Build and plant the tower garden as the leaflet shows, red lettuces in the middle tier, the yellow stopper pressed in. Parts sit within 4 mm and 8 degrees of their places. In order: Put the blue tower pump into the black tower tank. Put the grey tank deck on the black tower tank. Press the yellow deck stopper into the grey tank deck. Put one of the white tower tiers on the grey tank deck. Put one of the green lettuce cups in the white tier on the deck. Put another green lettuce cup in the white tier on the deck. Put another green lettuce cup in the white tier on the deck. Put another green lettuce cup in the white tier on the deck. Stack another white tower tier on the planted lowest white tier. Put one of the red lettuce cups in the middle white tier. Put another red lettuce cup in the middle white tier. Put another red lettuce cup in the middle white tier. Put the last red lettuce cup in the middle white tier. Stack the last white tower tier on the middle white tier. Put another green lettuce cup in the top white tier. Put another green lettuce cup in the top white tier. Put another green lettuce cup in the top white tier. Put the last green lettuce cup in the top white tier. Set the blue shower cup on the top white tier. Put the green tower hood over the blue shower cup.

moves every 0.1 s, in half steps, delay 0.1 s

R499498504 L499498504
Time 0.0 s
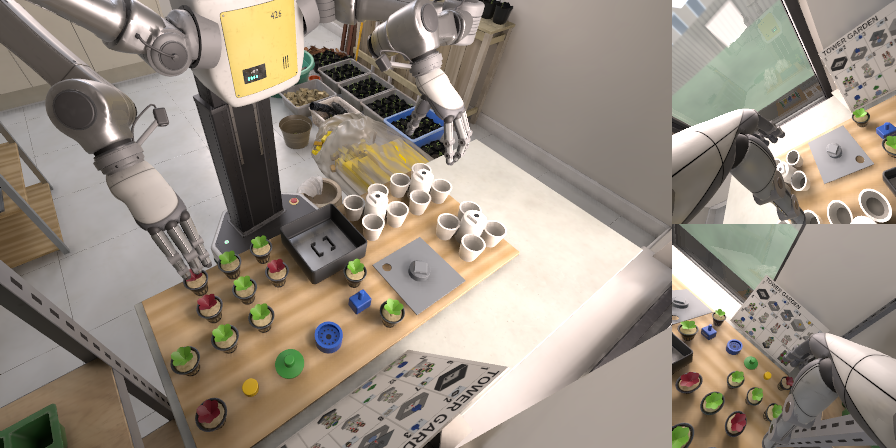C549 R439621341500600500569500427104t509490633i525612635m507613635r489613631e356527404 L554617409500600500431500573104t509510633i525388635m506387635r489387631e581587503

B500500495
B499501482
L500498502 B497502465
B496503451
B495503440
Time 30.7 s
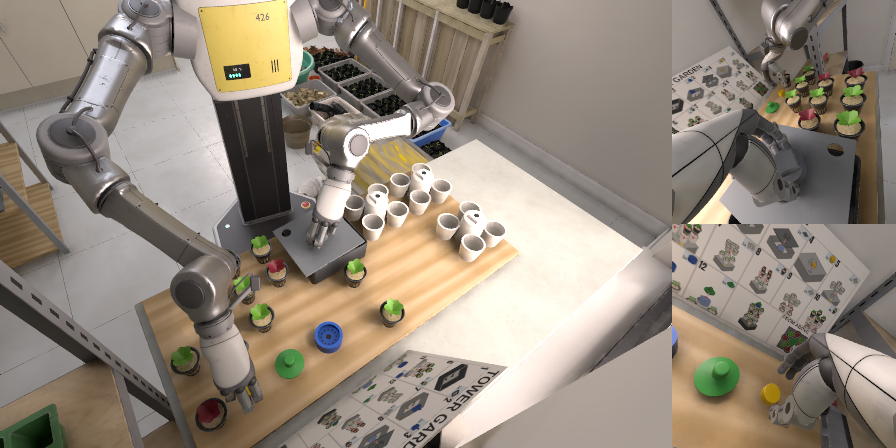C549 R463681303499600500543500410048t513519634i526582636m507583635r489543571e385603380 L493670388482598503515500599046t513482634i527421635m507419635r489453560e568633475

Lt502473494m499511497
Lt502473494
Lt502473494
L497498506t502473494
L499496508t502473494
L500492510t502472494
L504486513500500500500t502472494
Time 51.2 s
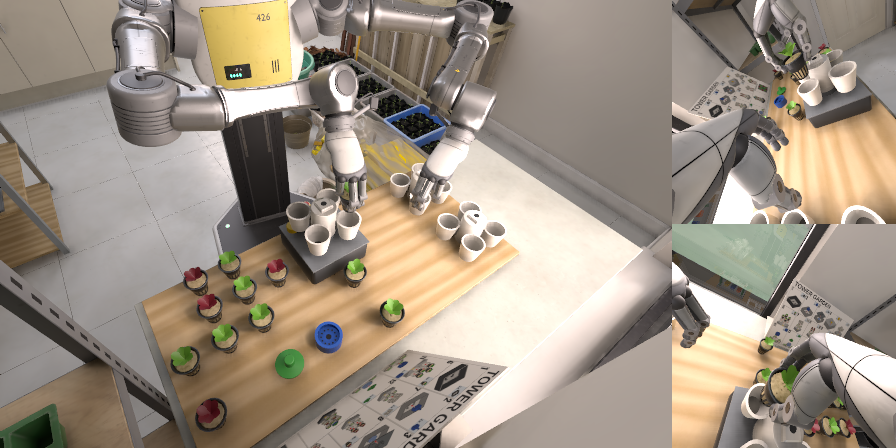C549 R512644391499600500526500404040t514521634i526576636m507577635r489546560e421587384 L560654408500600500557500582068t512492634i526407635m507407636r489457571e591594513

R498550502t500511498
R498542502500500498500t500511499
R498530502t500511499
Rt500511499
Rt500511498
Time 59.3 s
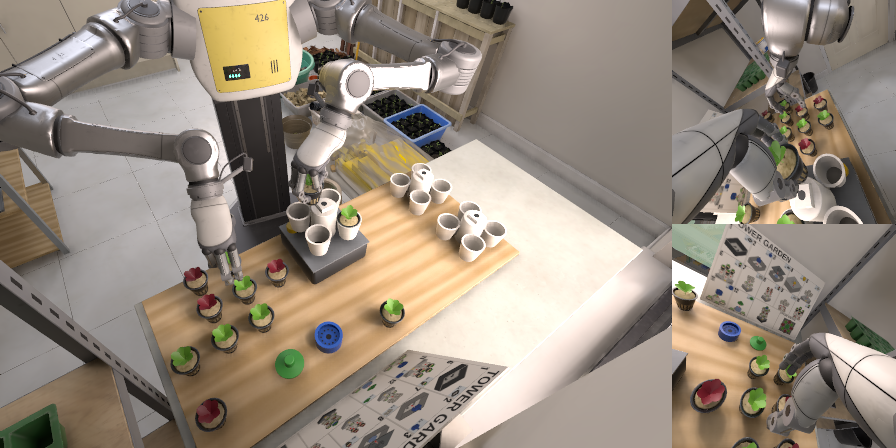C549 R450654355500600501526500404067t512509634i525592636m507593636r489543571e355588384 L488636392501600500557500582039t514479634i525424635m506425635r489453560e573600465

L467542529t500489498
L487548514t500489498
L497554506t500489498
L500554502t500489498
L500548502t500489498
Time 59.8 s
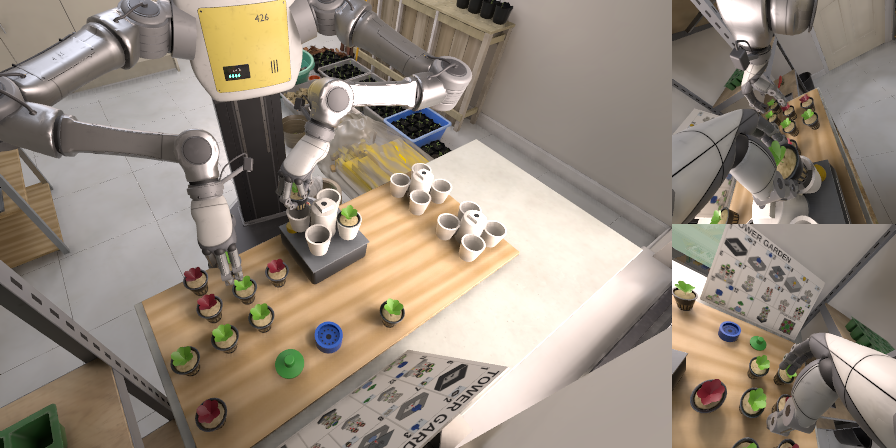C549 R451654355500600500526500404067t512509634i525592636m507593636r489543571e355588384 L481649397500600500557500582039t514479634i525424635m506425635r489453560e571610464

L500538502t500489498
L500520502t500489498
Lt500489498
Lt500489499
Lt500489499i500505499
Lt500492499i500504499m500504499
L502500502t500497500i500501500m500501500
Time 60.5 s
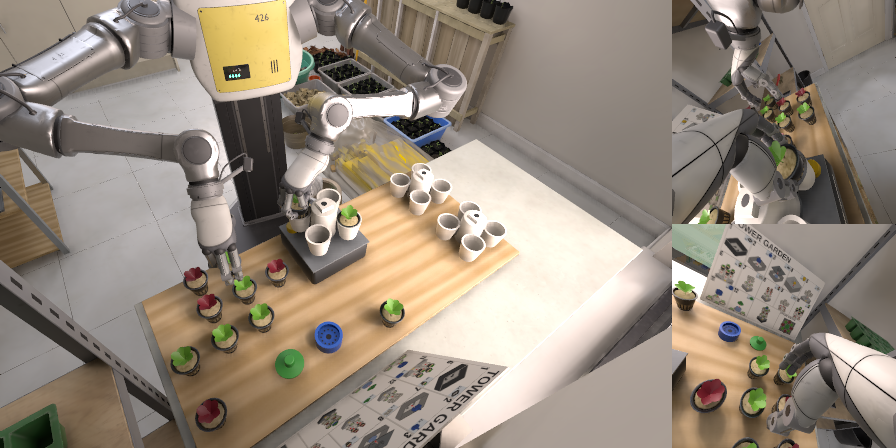C549 R450654355500600500526500404067t512509634i525592636m507593636r489543571e355588384 L481656397500600500557500582039t514479634i526424635m506425635r489453560e570616466

Lt500500499i499500500m500499500
Lt500501500i499499500
Li500499500m500499500
Lt500501500i500499500
L500494502t500503500i500497500m500497500
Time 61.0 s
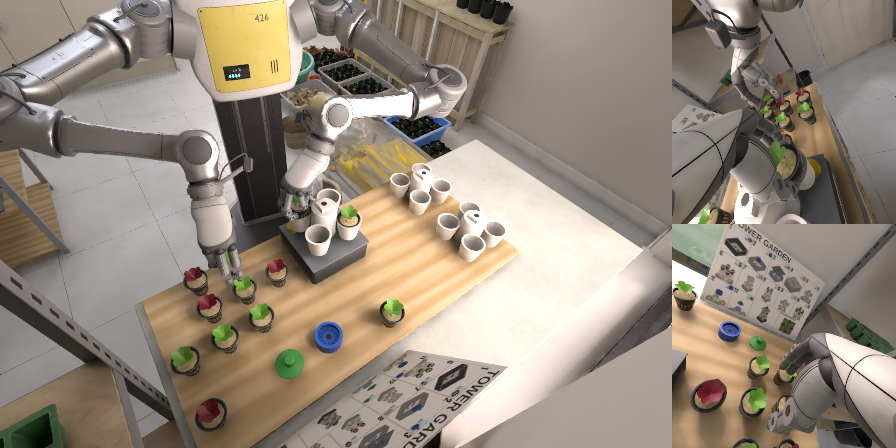C549 R450654355500600500526500404067t512509634i525592636m507593636r489543571e355588384 L481656397500600500557500582042t513481634i525422636m506423636r489453560e570617466

L500484502t499506500i500492500m500492500r500501503
L500470502t499508500i500489500m500488500r500501506
L499454504t498510500i500488500m500487500
L504444503t498511500i500488500m500488500r500501506
L524444504t499507500r500502505
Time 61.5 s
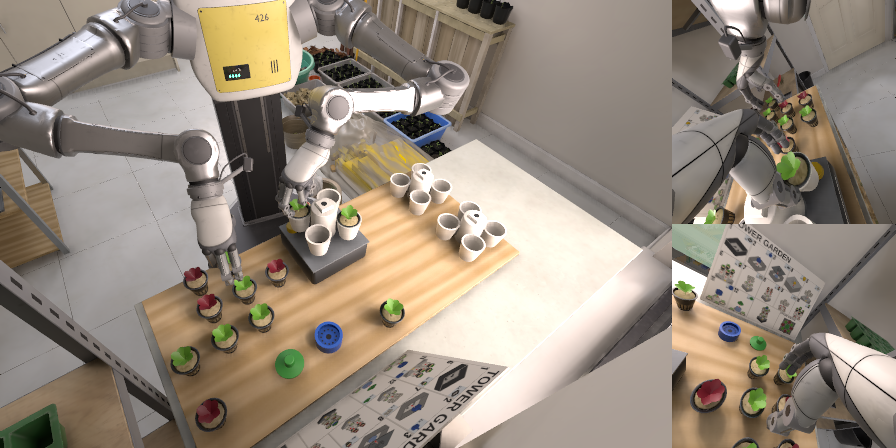C549 R450654355500600500526500404067t512509634i525592636m507593636r489543571e355588384 L482648397500600499557501582066t512491634i525409636m507409636r489454566e571610465

L550454506t500503500r500502504
L578470509t500499500
L598486510r500500501
L606498512r500500501
L606504512e538474575
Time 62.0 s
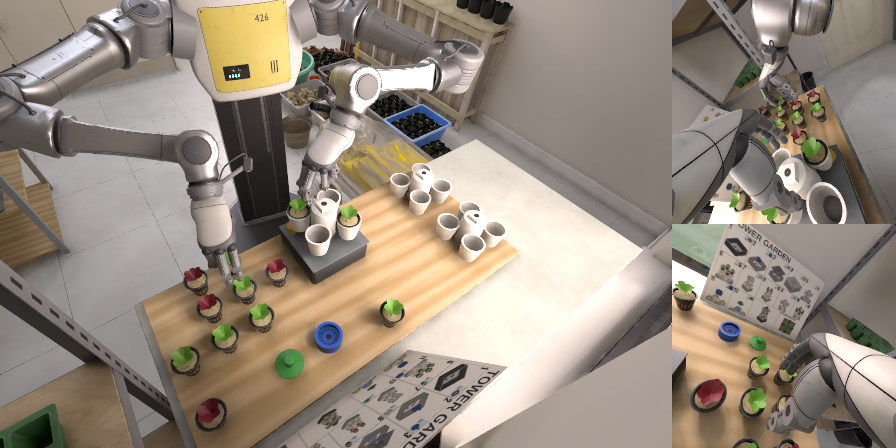C549 R450654355501600501526500404067t512509634i525592636m507593636r489543571e355588384 L497640398500600499557501582076t511495634i526403636m507403636r489457571e580603475

L606510512e531472570
L606514510
L604516510
L604518511
L604520511
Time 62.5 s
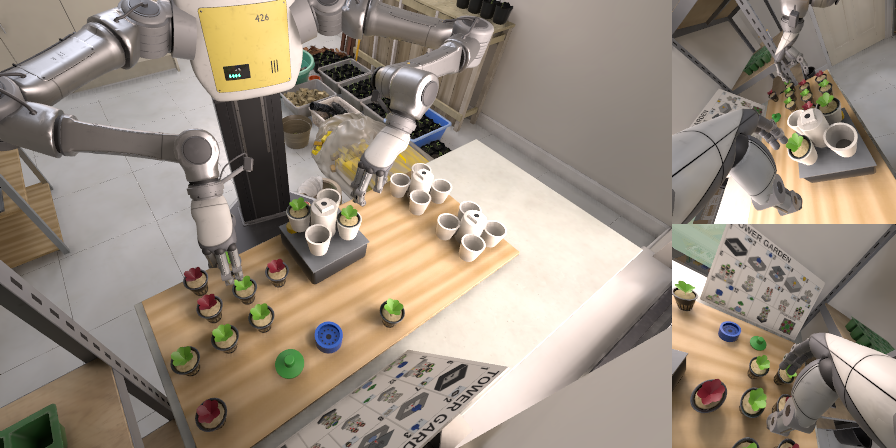C549 R451654355501600500526500404067t512509634i525592636m507593636r489543571e355588384 L526643401499600499557501582075t511495634i526403636m507403636r489457571e588596496

L602520511
L602522509
L602522509
L602524511
L602526511
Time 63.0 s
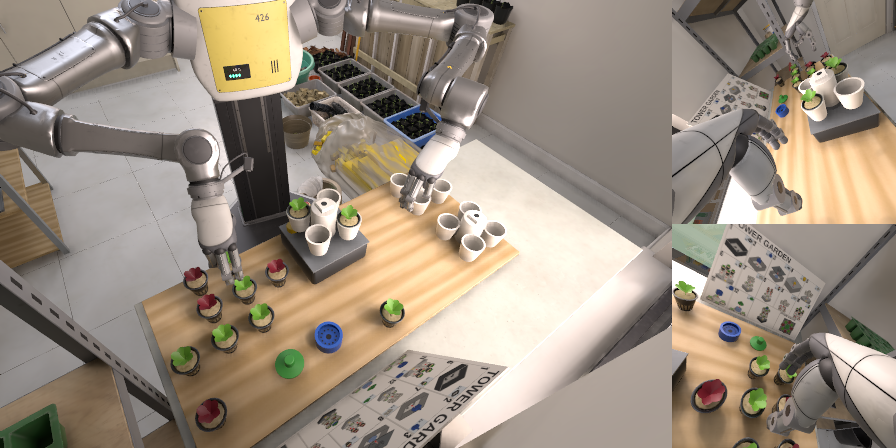C549 R451654355500600500526500404067t512509634i525592636m507593636r489543571e355588384 L558650403499600499557501582075t511495634i526403636m507403636r489457571e591594510

L600526509
L600528511e499510496
L600528511e499510494
L596530510e498516488
L580528507
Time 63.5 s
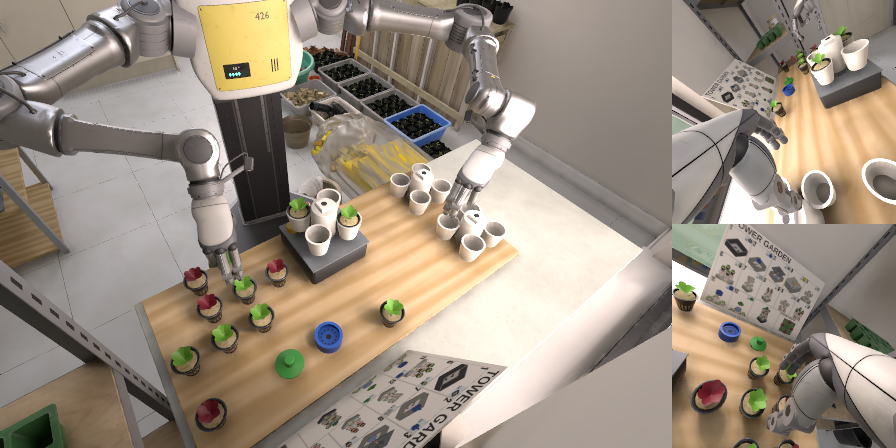C549 R451654355500600500526500404067t512509634i525592636m507593636r489543571e355588384 L583658406499600499557501582075t511495634i525403636m507403636r489457571e591595511

L560522506
L534524506
L512524502
L502514500
hold
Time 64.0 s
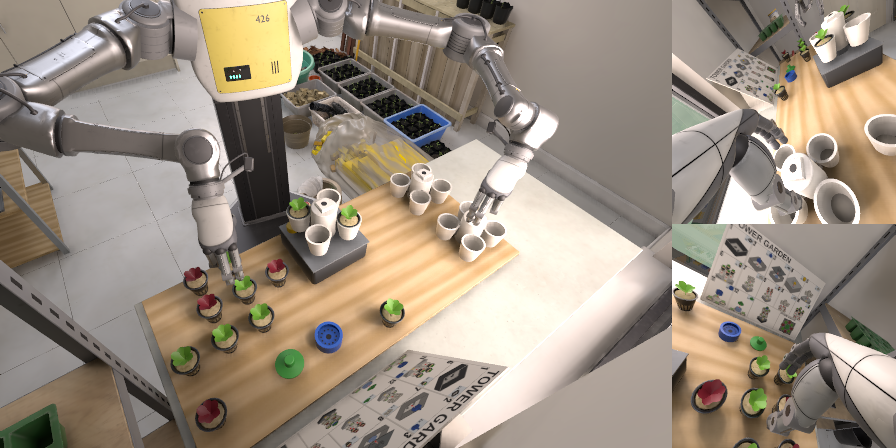C549 R451654355500600500526500404067t512509634i525592636m507593636r489543571e355588384 L598665407499600499557501582075t511495634i525403636m507403636r489457571e591601509

hold
hold
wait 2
L494496501
hold
hold
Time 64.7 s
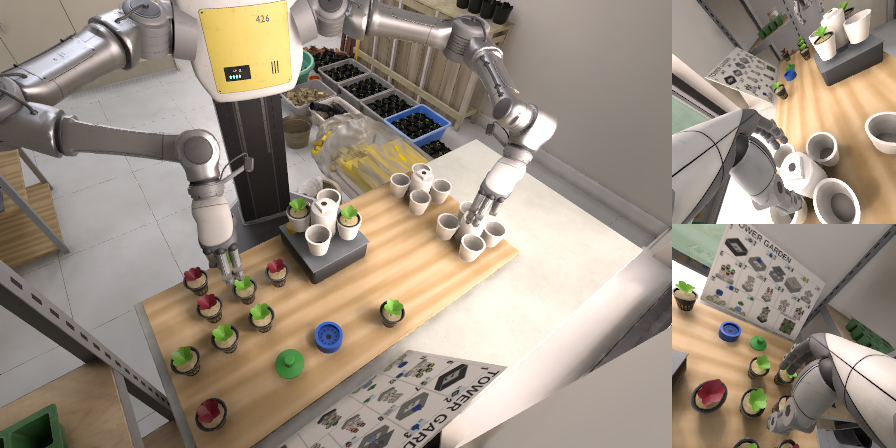C549 R451654355500600500526500404067t512509634i525592636m507593636r489543571e355588384 L598666407500600499557501582075t511495634i525403636m507403636r489457571e590601509

hold
R500510500500508500500t499497500i500504500m500503500
R504524501500516500500
R506534501498524500500 L498498500
R504538501498532500500
R502538500500534500500
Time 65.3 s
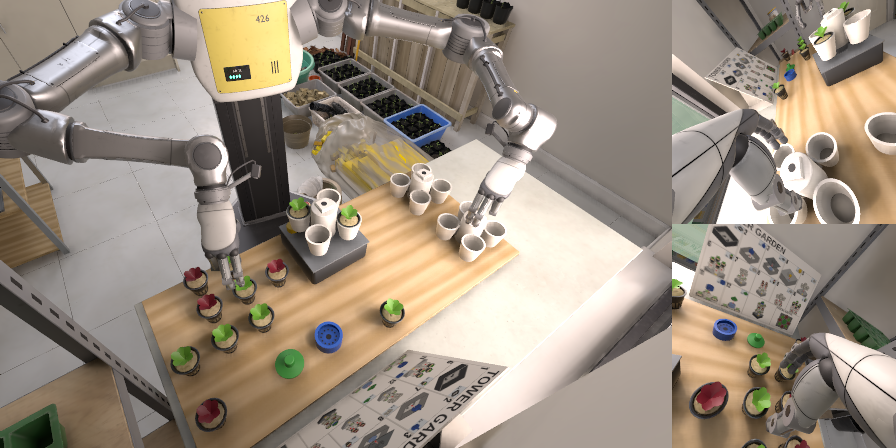C549 R452660355501600500512500401073t511507634i526596636m507595635r489543571e361594382 L598666407500600499557501582075t511495634i525403636m507403636r489457571e590601509

R500536502500532500500e540528493
R500536502500522500500
R500534502500510500500
R498522502
hold
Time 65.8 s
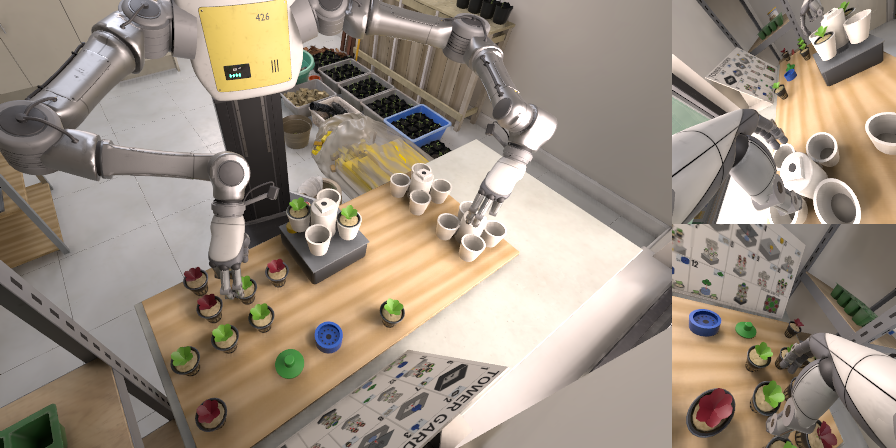C549 R453670355500600500492501400073t511506634i526596636m507596635r489543571e366601381 L598666407500600499557501582075t511495634i525403636m507403636r489457571e590600509

hold
hold
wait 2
R494498499
hold
hold
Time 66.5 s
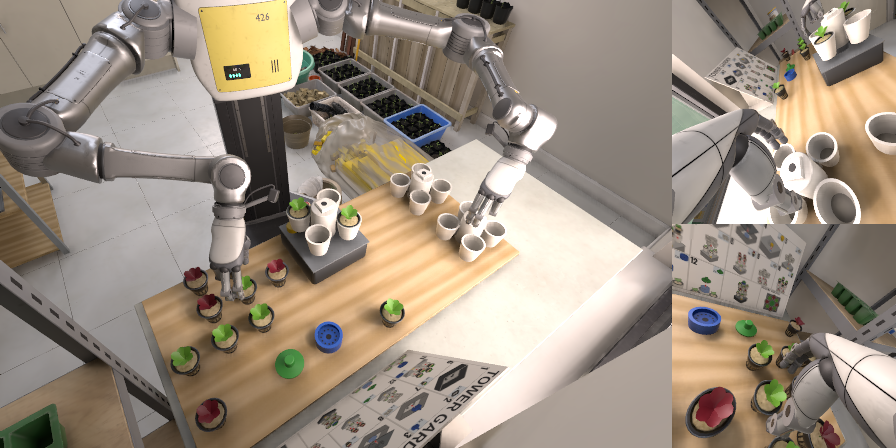C549 R452670355500600500492500400073t511506634i526596636m507596635r489543571e366600381 L598666407500600499557501582075t511495634i525403636m507403636r489457571e590600509

hold
R498516502t500502500i500498500m500496500
R498534502t501504500i500497500m500495500
R498548502m500495500
R498552500t501503500i500497500m500495500e512526502
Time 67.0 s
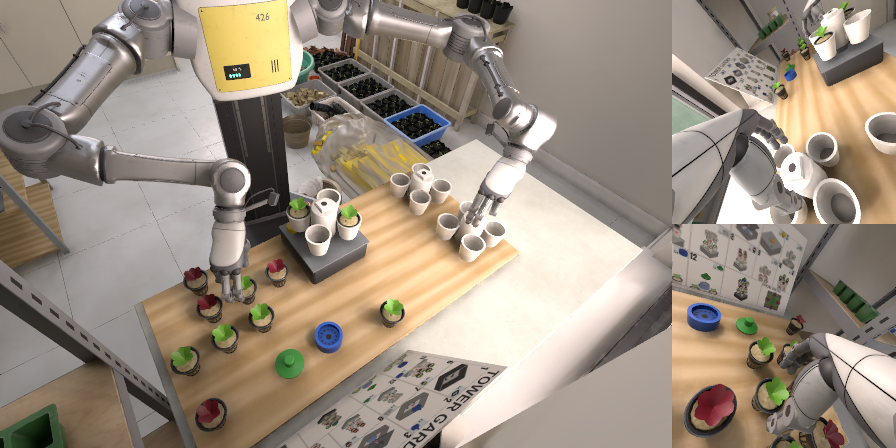C549 R452674355500600500492500400069t512508634i525595636m507593636r489543571e366603382 L598666407500600499557501582075t511495634i525403636m507403636r489457571e590600509

R498544502t501503500i500497500m500495500e512522502
R498530502t501503500i500496500m500495500
R496516501t501504500i500496500m500495500
Rt501504500i500496500m500495500
R498498502t501504500i500496500m500494500
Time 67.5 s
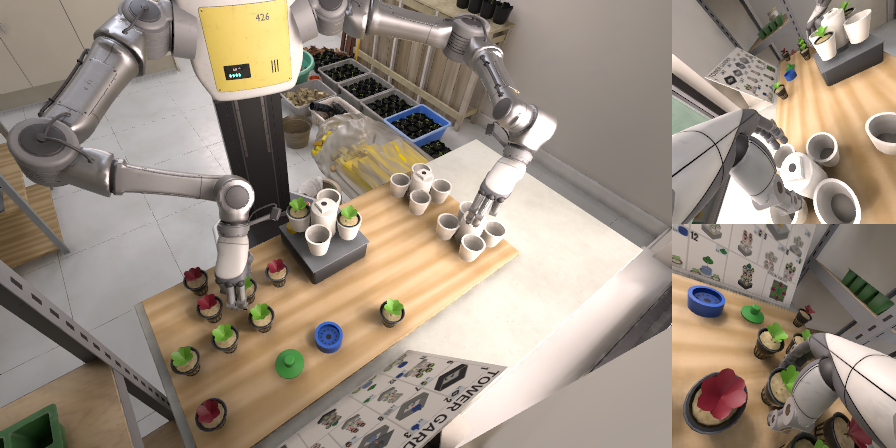C549 R452684355500600500492500400057t512514634i525589636m507584636r489543571e367608383 L598666407500600499557501582075t511495634i525403636m507403636r489457571e590600509

Rt501504500i500495500m500495500
Rt501504500i500495500m500494500
Rt501504500i500495500m500494500
Rt501504500i500494500m500494500
Rt500499500i500494500m500500499
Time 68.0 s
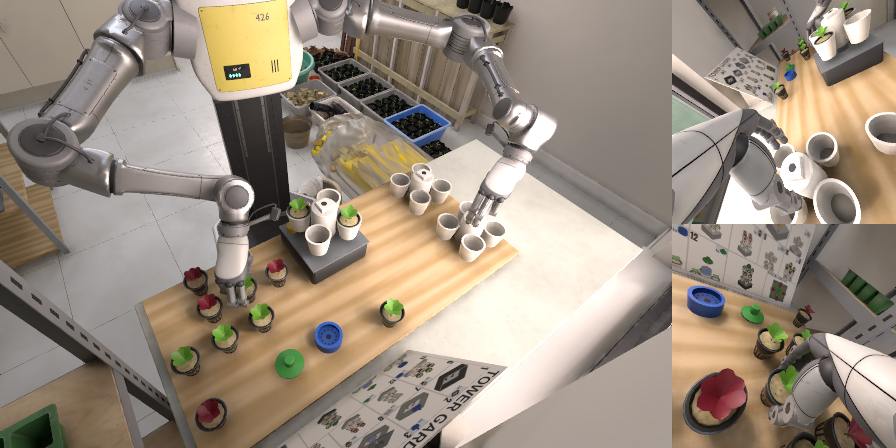C549 R452684355500600500492500400045t513518634i525582636m507577636r489543571e367608383 L598666407500600499557501582075t511495634i525403636m507403636r489457571e590600509

Ri500494500
Ri500494500
Rt500502500i500498500
Rt501507499i500498499m500498500r500500499
R498488502t501512498i500496498m500496499r500500497
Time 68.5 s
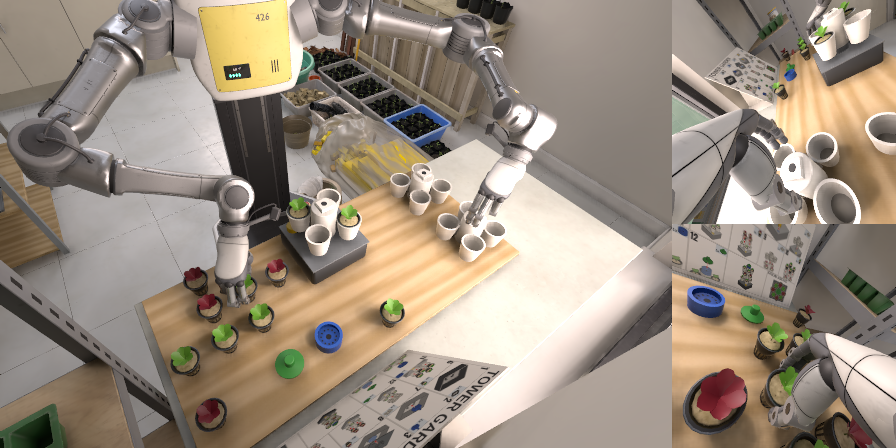C549 R452684355500600500492500400044t513516634i526576636m507577635r489543571e367608383 L598666407500600499557501582075t511495634i525403636m507403636r489457571e590600509

R498472502t501514498i499494498m500494499
R500448502500494500500t501511499i499493499r500500497
R503430505500486500500t500511499r500500497
R509420508500478500500t500511499r500500497e491448494
R518418511500470500500t500511498r500500497e493442495
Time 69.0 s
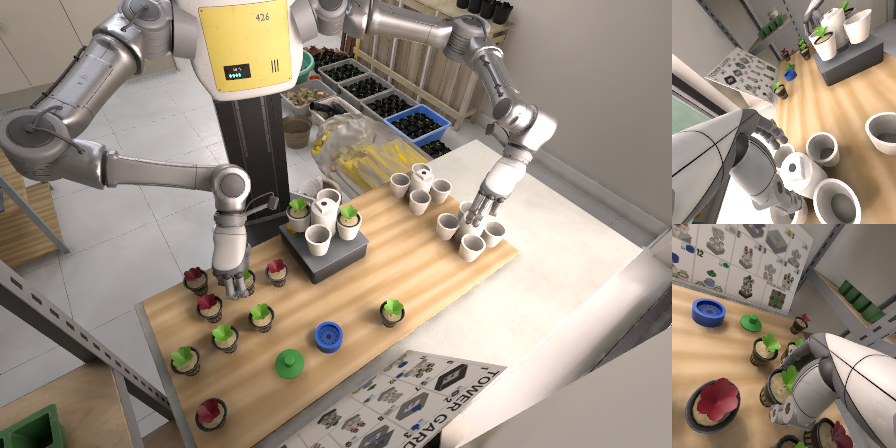C549 R453672355501600500499500400040t514520634i526576636m507576635r489543567e365600382 L598666407500600499557501582075t511495634i525403636m507403636r489457571e590600509

R528420517500466500500t500507499i499495499m499496499r500501497e499448496
R535426522500464500500t500507499r500501497e503452496
R544436528500464500500t500507500r500501497
R551444533500464500500t500508499i499494499r500501498
R559454536500466500500
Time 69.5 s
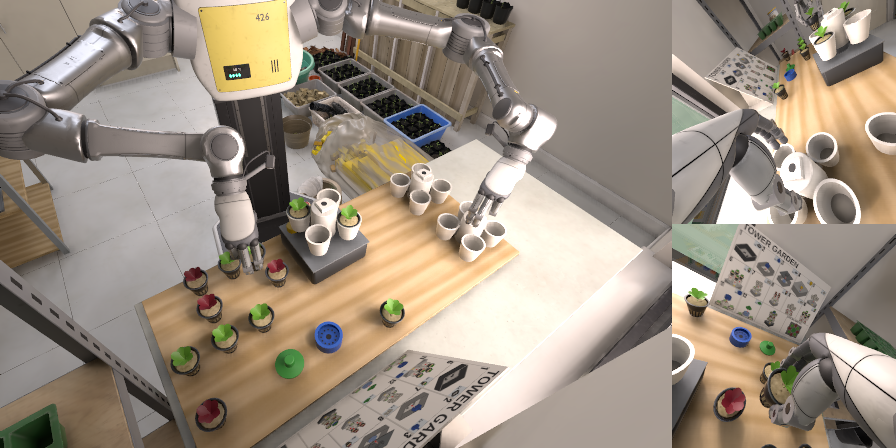C549 R463653361500600500531500405041t513519634i526576636m506576635r489545562e366587381 L598666407500600499557501582075t511495634i525403636m507403636r489457571e590600509

R564462539500466498500t500508499i500495499r500502499
R566474540500466498500t500508499e546484494
R570484542500464500500t500509499r500501499
R570492542500466500500t500511499i499494499m500495499
R570498540500470498500t500509499m500496499
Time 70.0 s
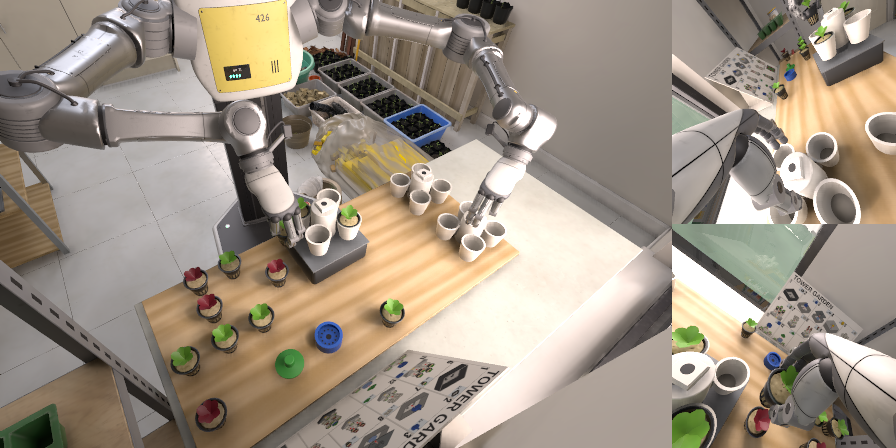C549 R482645372499600499561500421040t513519634i526576636m506576635r489547561e379584379 L598666407500600499557501582075t511495634i525403636m507403636r489457571e590600509

R557508534502480498500t500510499
R542516527500488498500t500511498i499493498m500495498
R522524516t500510499i499494499
R505532507t499508499i499495499m501497499e512522500
R498534502t499508499
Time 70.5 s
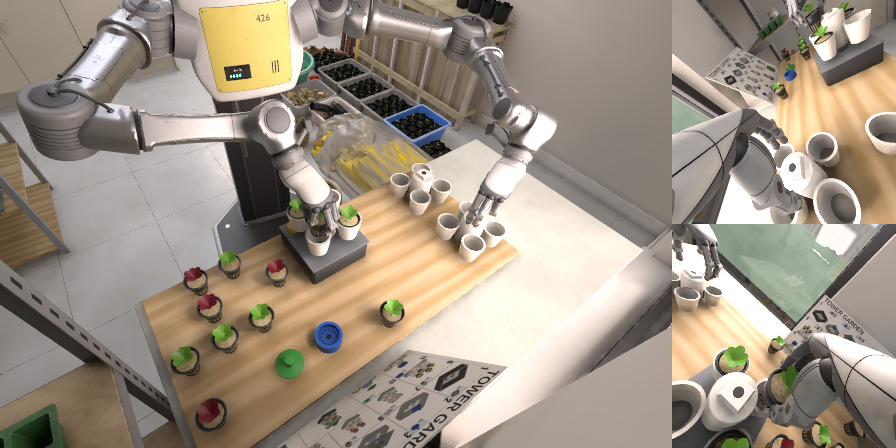C549 R494649379500600500571500430040t513519634i526576635m506575635r489546561e388588378 L598666407500600499557501582075t511495634i525403636m507403636r489457571e590600509

R496532501t499508499
R496520501t499508499
Rt499508499
Rt499508499
Rt499508499
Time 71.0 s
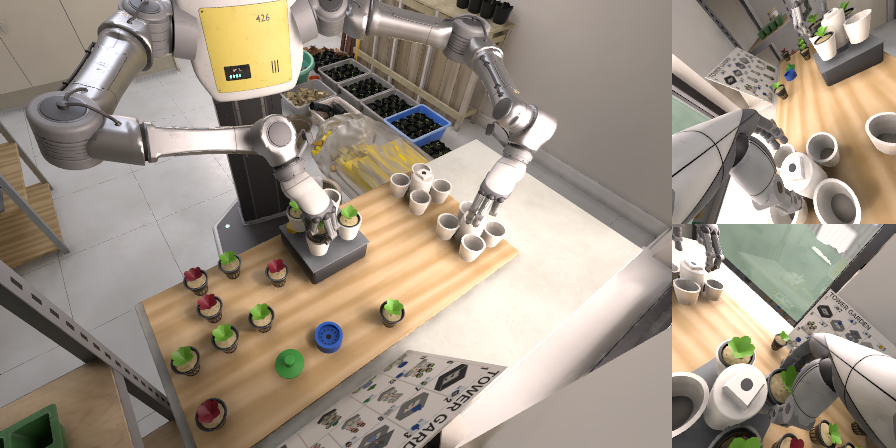C549 R494656379500600500571499430041t513519634i526576636m507576635r489546561e388592378 L598666407500600499557501582075t511495634i525403636m507403636r489457571e590600509

Rt499506499i499496499m500497499
Rt500502500i500499500m500499500
R498500502t500499500i500501500m500501500
hold
Rt500499500i500501500m500501500
Rt500499500i500501500m500501500
R498494502t500497500i500503500m500503500
R498484502t499494500i500508500m500509500r500499503
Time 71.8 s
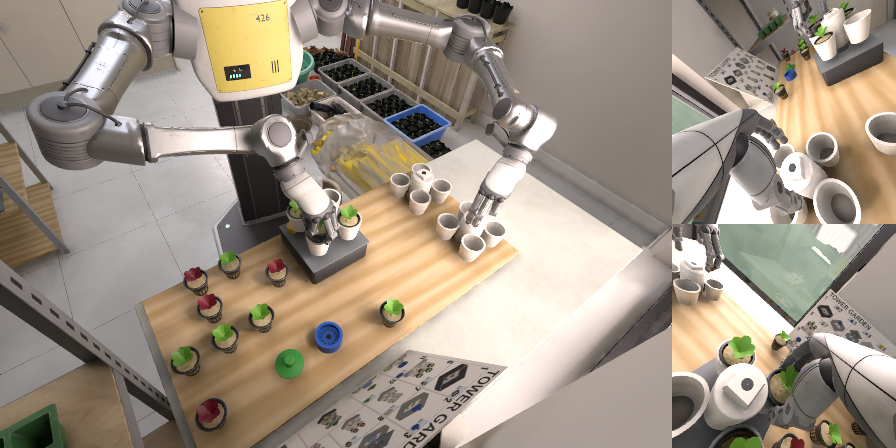C549 R494656379500600500571499430044t513517634i526578636m507578635r489546561e388592378 L598666407500600499557501582075t511495634i525403636m507403636r489457571e590600509

R498470502t499492500i500512500m500512500r500498506
R494456501t499491500i500513500m500513500r500497507
R488448500t499491500i500511500m500511500r500498507
R466454496500498500500t499495500
R442470494500496500500t500499500r500500503e443470502
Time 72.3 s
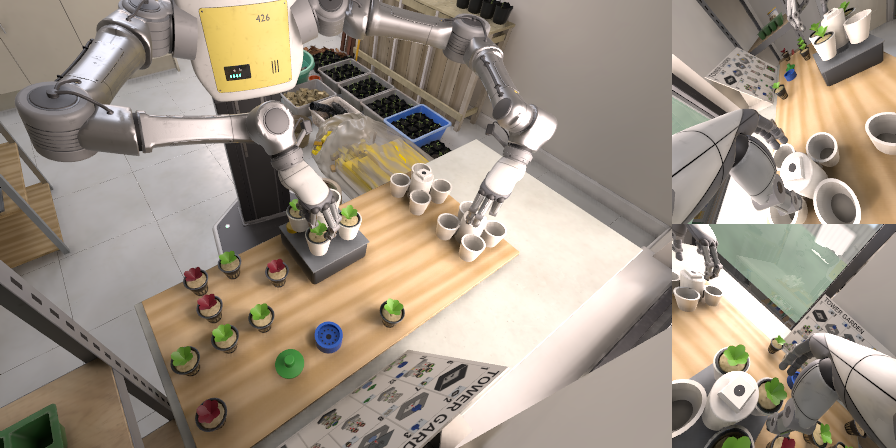C549 R493647379501600500571499430070t511506634i526593636m507593635r489543568e387587378 L598666407500600499557501582075t511495634i525403636m507403636r489457571e590600509

R418494492502494500500
R404516490502492500500
R400532489500490500500t500501500
R402538490500490502500
R404546490500490502500
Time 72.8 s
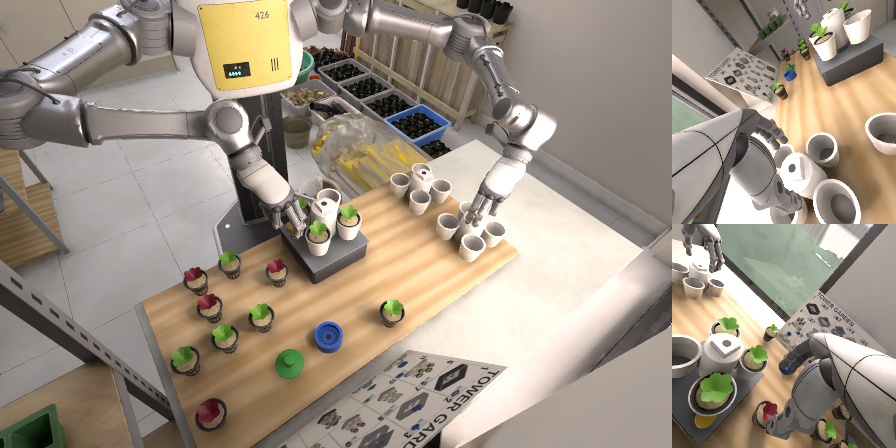C549 R469648376501600500576499435074t511505634i526596636m507596635r489543571e358585383 L597666407500600499557501582075t511495634i525403636m507403636r489457571e590600509

R408550491500490500500e411510532
R410552491502492500500
R413552489502492500500
R426548492500494500500
R444544495500496500500
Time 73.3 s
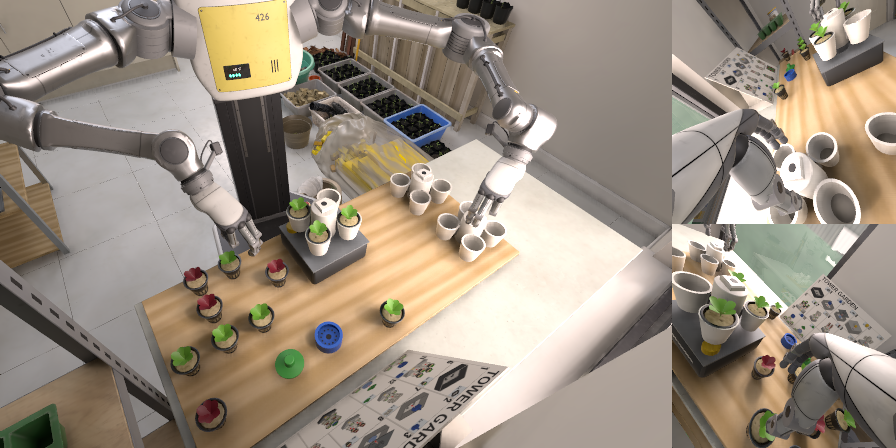C549 R445662373500600500582500442074t511506634i526596636m507596635r489543571e337589393 L597666407500600499557501582075t511495634i525403636m507403636r489457571e590600509

R468538499
R488530500
R500514502
R500504502
R500498502
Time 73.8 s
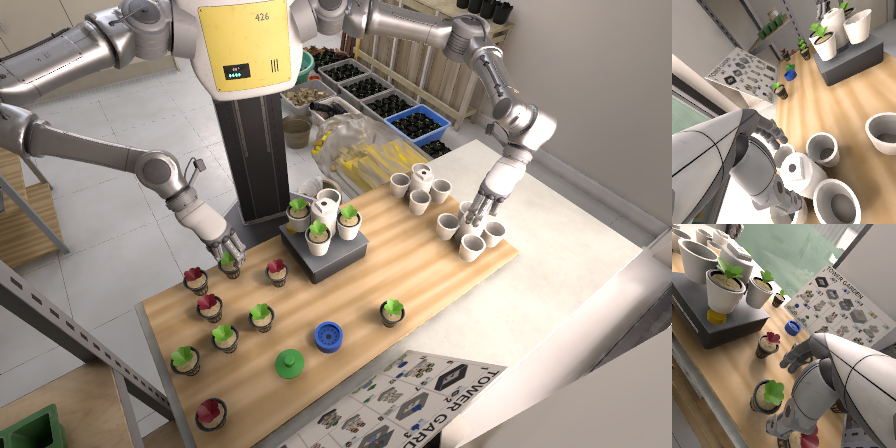C549 R440670372500600500582500443074t511506634i526596636m507596635r489543571e334592395 L597666406500600500557500582075t511495634i525403636m507403636r489457571e590600508

hold
hold
hold
R498516502t500503500i500498500m500496500
R498534502t501504500i500497500m500495500
R498546502t501504500
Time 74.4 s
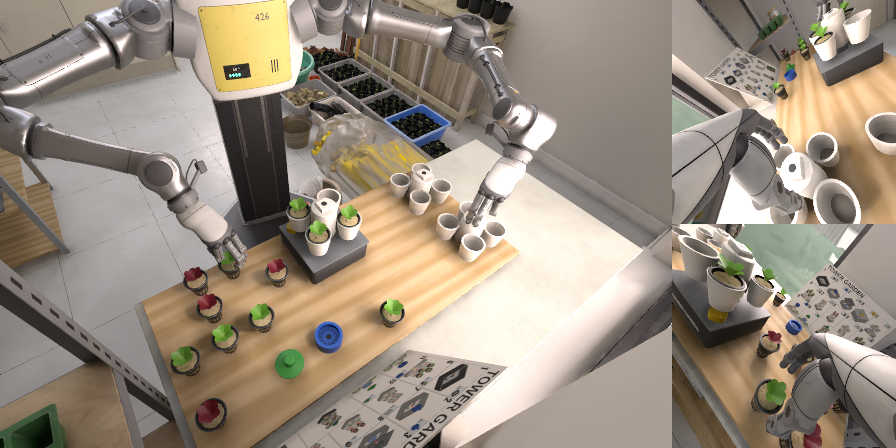C549 R440673372500600500582500443072t511507634i526595636m507594635r489543571e334593395 L597666407500600499557501582075t511495634i525403636m507403636r489457571e590600508

R498550502t501504500i500497500m500495500e513534496
R498546502t501504500i500497500m500495500
R498532502t501504500i500496500m500495500
R498516502t501504500i500496500m500495500
R500504502t501504500i500496500m500495500
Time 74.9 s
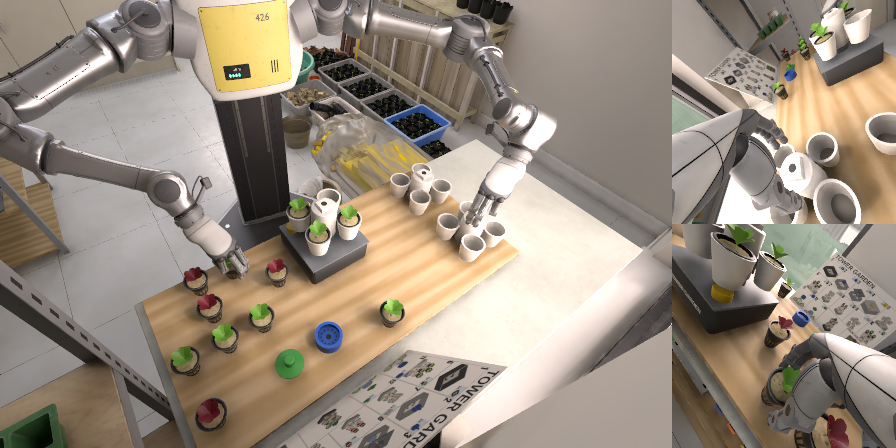C549 R440684372500600500582500443059t512513634i526590636m507587636r489543571e335602395 L597666406500600499557501582075t511495634i525403636m507403636r489457571e590600509

Rt501504500i500495500m500495500
Rt501504500i500495500m500495500
Rt501504500i500494500m500495500
Rt501504501i500494500m500495500
Ri500494500m500494500
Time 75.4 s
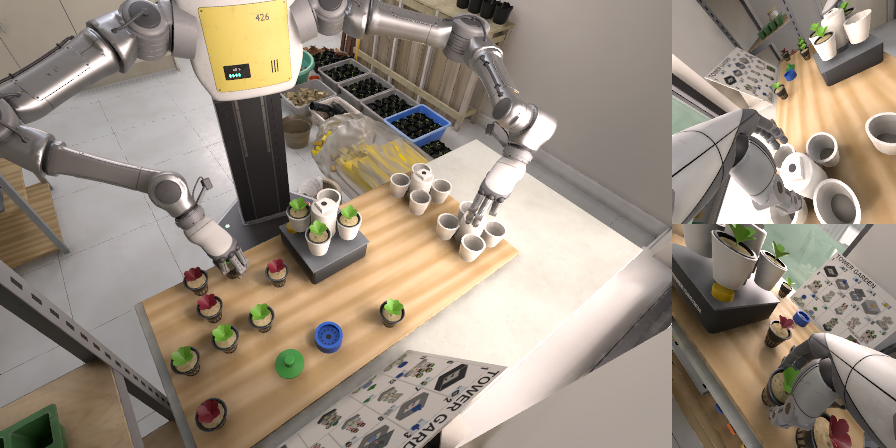C549 R440684372500600500582500443046t513519634i526582636m507579636r489543571e336602395 L597666407500600499557501582075t511495634i525403636m507403636r489457571e590600509

Rt500499500i500493500m500499500
Ri500493499
Rt500502499i500498499m500498499
Rt501509499i499498499m500496499
R498496502t501514498i499497499m499494498r500501497
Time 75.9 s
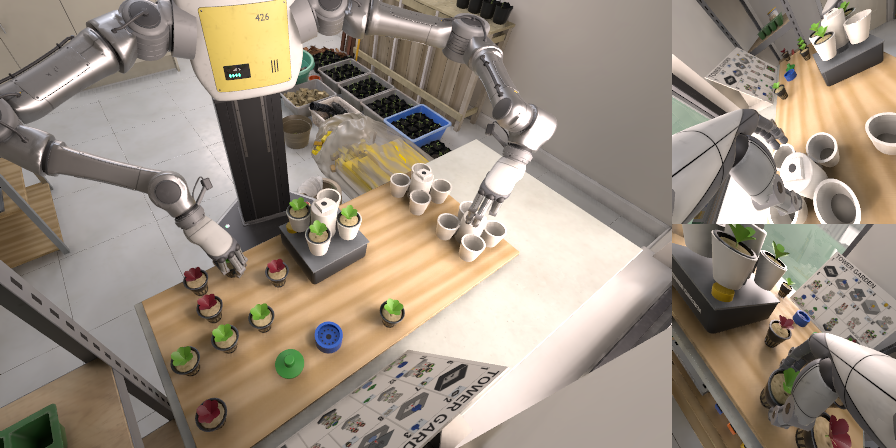C549 R440684372500600500582500443042t513518634i526576635m507577635r489543571e336602395 L597666407500600499557501582075t511495634i525403636m507403636r489457571e590600509

R498484502t501515498i499494499m499493498r500500497
R500470502t501513498r500500497
R502446502t501512498r500500497
R503424505t501512498r500500497
R511406508500496500500t500512498r500500497
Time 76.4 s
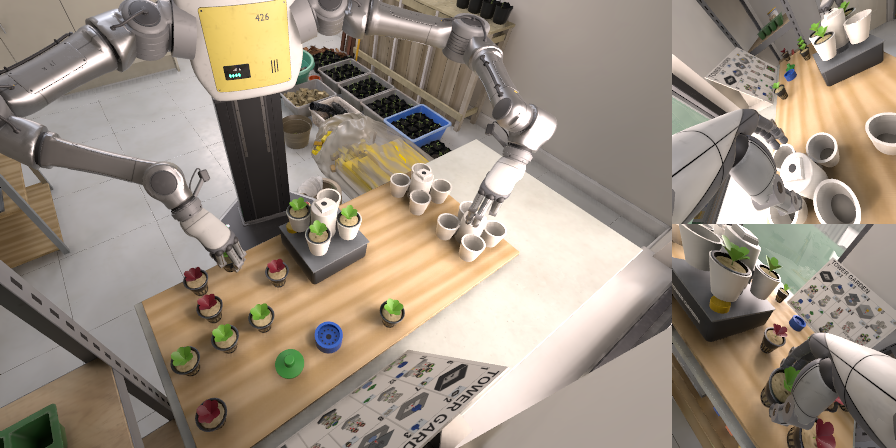C549 R440676373500600500582500443039t514521634i526576635m506576635r489544567e335598394 L597666406500600500557500582075t511495634i525403636m507403636r489457571e590600509

R520396514500494500500t500512498r500501497e510426491
R529396521500494502500t500512498r500501497e520428487
R540402527500494502500t500512498r500501497e533440483
R553412533500494500500t500512498e542452479
R562424541500494500500t500512498r500501498e557462473
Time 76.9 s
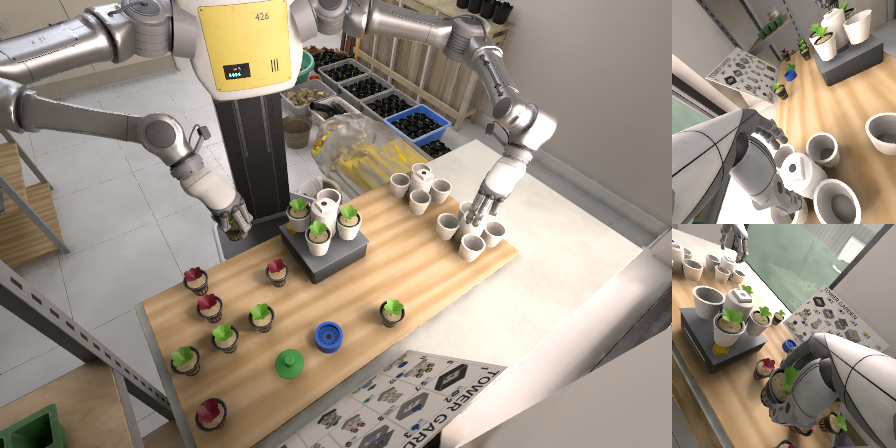C549 R448649377500600499585500447039t514521634i526576635m506576635r489545562e338580392 L597666407500600499557501582075t511495634i525403636m507403636r489457571e590600508

R571438547502494500500t500512498m500493498e568472469
R580450552500494500500t500512498r500502499e581478465
R584466555500494500500t500512498
R588474557500494500500t500512498
R590488558500494498500t499512498
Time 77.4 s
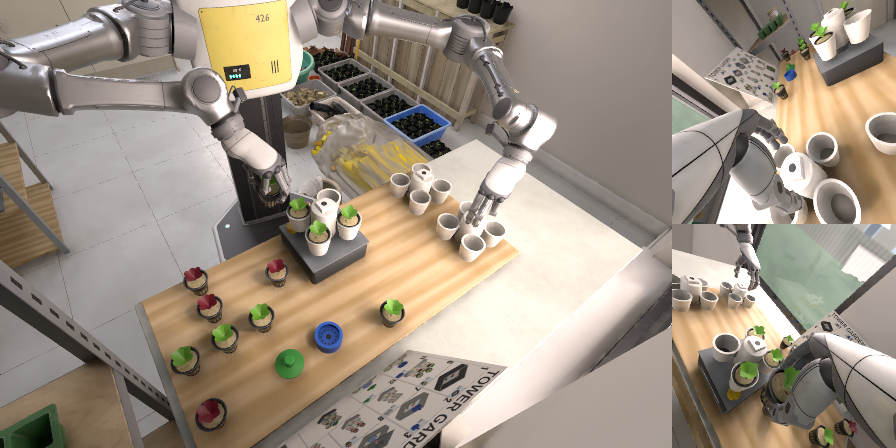C549 R472635392499600500588501452039t514521634i526576635m507576635r489547560e363573382 L598666407500600500557500582075t511495634i525403636m507403636r489457571e590601509

R590498558500494498500t499512498
R588508557500494500500t499512498e611514482
R584516555500494498500t499512498e609516492
R569520546500496498500t499512498
R549524535t499512498
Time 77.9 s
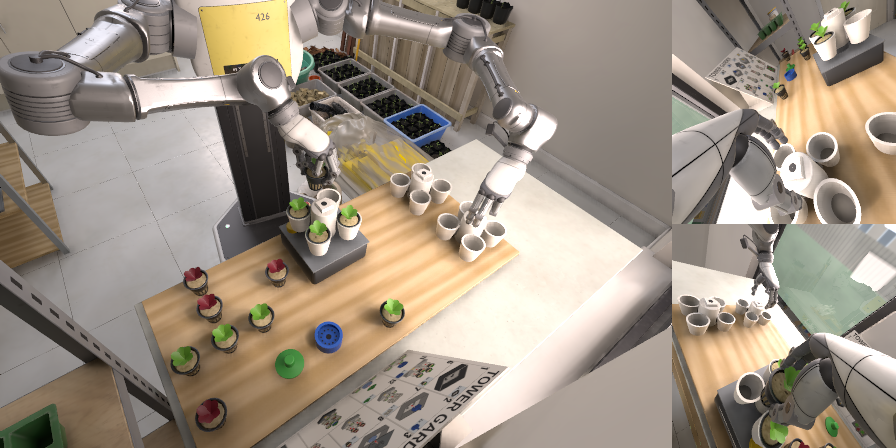C549 R496638407499600500590501457039t514521634i526576635m507576635r489547560e392576379 L598666407500600499557501582075t511495634i525403636m507403636r489457571e590600509

R525534518498498498500t499512498
R507544507t499512498
R498550502t499512498
R496552501t499512498
R498546502t499512498
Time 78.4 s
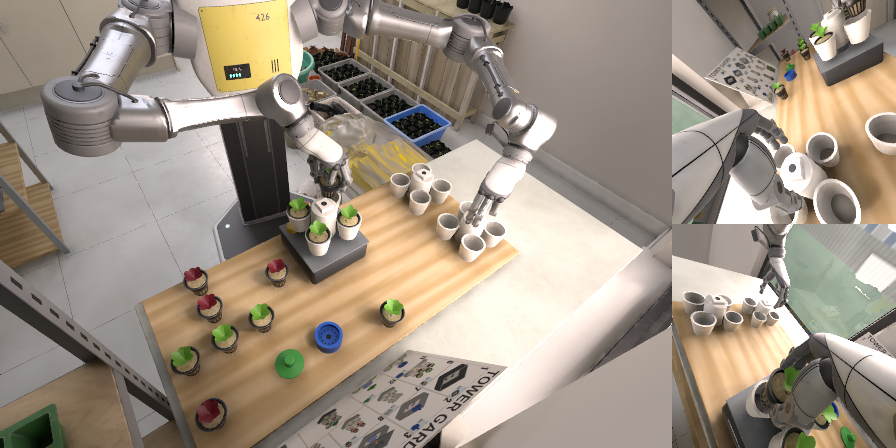C549 R500650409500600500591500458039t514521634i526576635m507576635r489547560e397588379 L597666407500600499557501582075t511495634i525403636m507403636r489457571e590600509

R498536502t498512498
R498518502t498512498e504508501
Rt498512498e502498500
Rt498512498
Rt498512498
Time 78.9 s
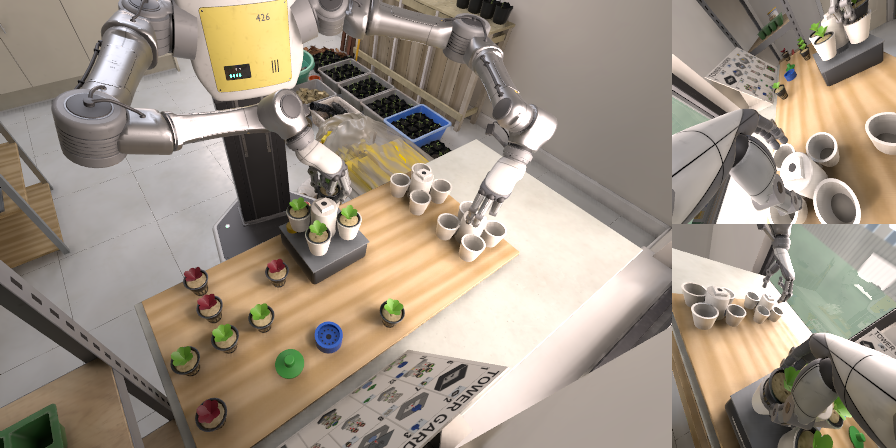C549 R500655409500600500591500458039t514521634i526576635m507576635r489547560e398591379 L598666407500600499557501582075t511495634i525403636m507403636r489457571e590600509

Rt498509499i499495499m500495498 L498502502t500499500i500501500m500502500
R498500500t499503500i500498500m500498500 L498518502t501496500i500504500m500505500
Rt500499500i500501500m500501500 L496534501
R498500502 L496540501t501496500i500504500m500505500
Ri500501500m500501500 L498534502t501496500i500504500m500505500
